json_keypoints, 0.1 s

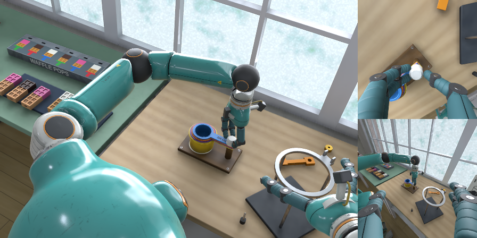R 293 -226 409, 57 73 -37, 81 -57 11, 126, tips 0 -75 146, 12 74 147, -12 74 147. L 502 76 100, 0 0 -100, -46 -89 0, 25, tips 0 21 145, 12 -21 147, -12 -20 147. Base. Camera -198 -360 988, 51 48 -71, 72 -69 5
{"right": {"points": [225.1, -314.0, 453.5, 234.2, -184.3, 400.4, 352.7, -268.0, 416.9], "thumb": [0.0, -74.9, 145.6], "index": [11.5, 73.6, 146.7], "middle": [-11.5, 73.6, 146.7]}, "left": {"points": [502.4, 75.9, 220.4, 491.8, 56.0, 100.4, 512.7, 95.7, 100.4], "thumb": [0.0, 21.3, 144.9], "index": [11.5, -21.1, 146.6], "middle": [-11.5, -20.3, 146.5]}, "base": [0.0, 0.0, 0.000]}

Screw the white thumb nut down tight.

{"right": {"points": [225.0, -314.1, 453.6, 234.0, -184.4, 400.5, 352.6, -268.1, 417.0]}, "left": {"points": [502.4, 75.4, 221.9, 486.0, 44.6, 102.0, 518.4, 106.1, 101.9], "thumb": [0.0, 37.3, 145.9], "index": [11.5, -37.1, 146.6], "middle": [-11.5, -39.3, 146.5]}, "base": [0.0, 0.1, 0.000]}
